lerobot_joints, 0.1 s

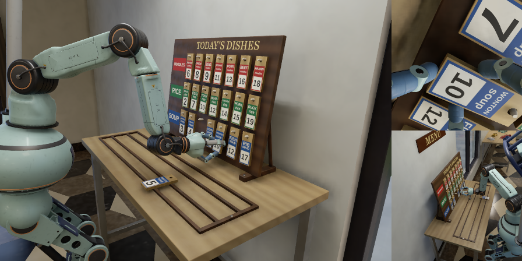R joints 45 59 103 -47 -74 13, 526 -345 832, 98 0 -22, 22 0 98, 48, tips 0 -30 145, 29 16 146, -29 15 146. Torso joints 253. Base. Camera -118 -1123 1201, 55 78 -29, 82 -57 1
{"j1.pos": 45.2, "j2.pos": 59.2, "j3.pos": 102.7, "j4.pos": -47.3, "j5.pos": -73.9, "j6.pos": 13.3, "grip.pos": 34, "thumb_x.pos": 0.0, "thumb_y.pos": -30.2, "thumb_z.pos": 145.3, "index_x.pos": 29.5, "index_y.pos": 16.4, "index_z.pos": 145.6, "middle_x.pos": -28.7, "middle_y.pos": 15.4, "middle_z.pos": 145.7, "t1.pos": 252.8, "forward.pos": 0.0, "left.pos": 0.0, "turn_left.pos": 0.0}

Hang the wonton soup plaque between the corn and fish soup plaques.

{"j1.pos": 44.8, "j2.pos": 59.4, "j3.pos": 102.2, "j4.pos": -46.9, "j5.pos": -73.5, "j6.pos": 13.6, "grip.pos": 24, "thumb_x.pos": 0.0, "thumb_y.pos": -21.1, "thumb_z.pos": 142.3, "index_x.pos": 9.5, "index_y.pos": 10.2, "index_z.pos": 138.6, "middle_x.pos": -8.7, "middle_y.pos": 9.3, "middle_z.pos": 138.7, "t1.pos": 252.8, "forward.pos": 0.0, "left.pos": 0.0, "turn_left.pos": 0.0}
